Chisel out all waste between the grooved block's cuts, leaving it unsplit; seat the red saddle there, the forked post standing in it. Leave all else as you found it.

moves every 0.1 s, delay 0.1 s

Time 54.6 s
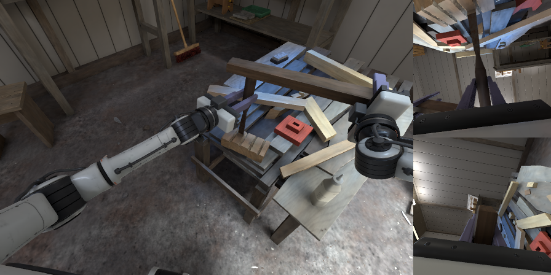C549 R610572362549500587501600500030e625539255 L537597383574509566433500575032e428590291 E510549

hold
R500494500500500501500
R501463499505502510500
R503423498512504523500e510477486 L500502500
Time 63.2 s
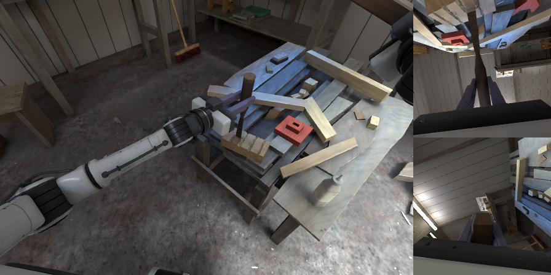C549 R604528361549500587457587524033e627528251 L534595377575510565435500576032e422590290 E510549

R505558496491501484500e502517498
R504633500479501462500e497536510 L500504500500500500500e500500501
R501668501472500451500e486548526 Le502504497
R498650499475500455500e475550535
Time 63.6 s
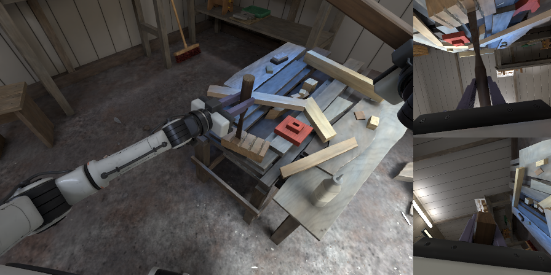C548 R608550358550501587478597512030e628534249 L533595377576509564435500576032e421590290 E510549

R498538498494500489500e493512510
R500416499513500526500e517470477
R500341501524500546500e521449468 Le501500499
R499332500527500550500e511451479
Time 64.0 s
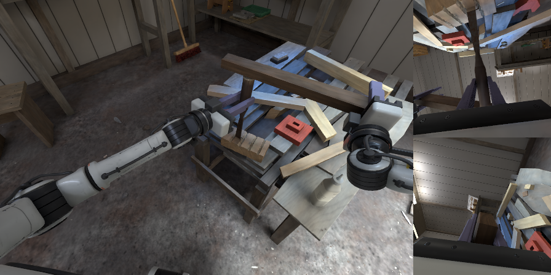C549 R607576358550499587504600499032e626540253 L533595377576509565435500576032e422590289 E510549

R498380499520499536500e502468492
R499457498e500488497
R503553501493500487500e501515500
R501630502480500463500e497537510 Le500500499
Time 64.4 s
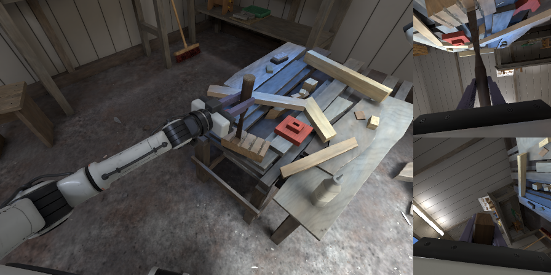C548 R607519358549500587450582528030e628526247 L534595377576509565435500576032e422591289 E510549

R500668501473500452500e487547525
R499663499473500452500e475554536
R498564498490500482500e489523515
R499438498509500519500e513476483
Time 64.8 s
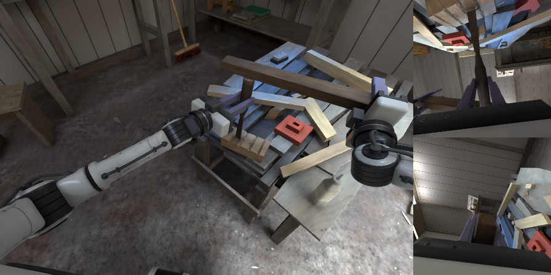C549 R608580359550499587509600496036e623544257 L534595377576509565435500576032e422590289 E510549

R500350501522500541500e522450470
R500330501526500549500e513449476
R499367499522499540500
R497440497510499520500
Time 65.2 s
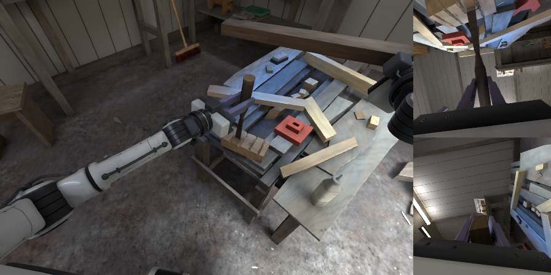C549 R608535358550500587464591521040e628530248 L533596377576509565435500576032e422591289 E510549

R502535500495500492500
R501616502482500466500e499532508
R500664502473501452500e489545522
R499668500472500450500e476553536
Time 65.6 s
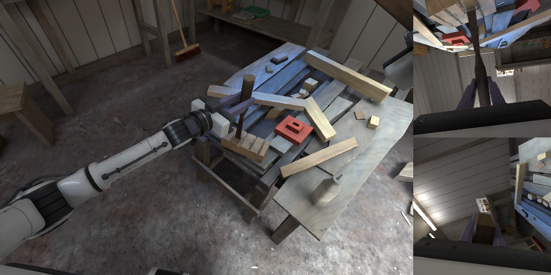C548 R608542358549500587470594516030e628532248 L534595377576509565435500576032e422591289 E510549

R498590498485499474500e484531521
R499461498505499513500e509486487
R501364500520500539500e523453469
R500332500526499549500e516448472
